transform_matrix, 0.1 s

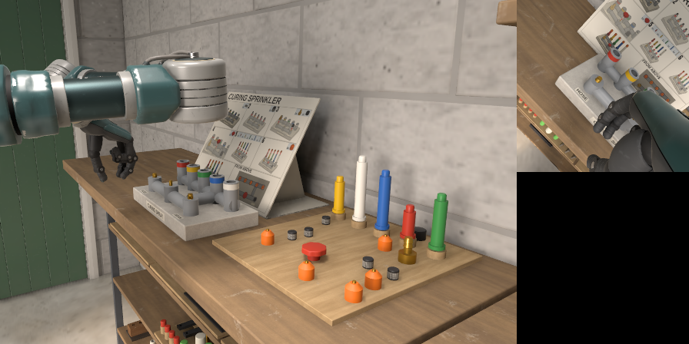R 402 -363 106, 0 1 -100, 50 -86 -1, 27, tips 14 26 124, 24 68 125, 6 68 125, -10 40 66, -21 39 60. Base. Camera -563 -398 322, 93 -29 -23, -30 -95 0
matrix: 0.865 0.502 -0.004 0.402 0.502 -0.865 0.008 -0.363 0.001 -0.009 -1.000 0.106; gripper: 0.027; thumb: 0.014 0.026 0.124; index: 0.024 0.068 0.125; middle: 0.006 0.068 0.125; ring: -0.010 0.040 0.066; little: -0.021 0.039 0.060
base: 0.000 0.000 0.000

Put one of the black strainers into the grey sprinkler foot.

matrix: 0.866 0.501 -0.004 0.364 0.501 -0.865 0.004 -0.414 -0.001 -0.006 -1.000 0.113; thumb: 0.015 0.026 0.124; index: 0.023 0.068 0.125; ring: -0.010 0.040 0.065
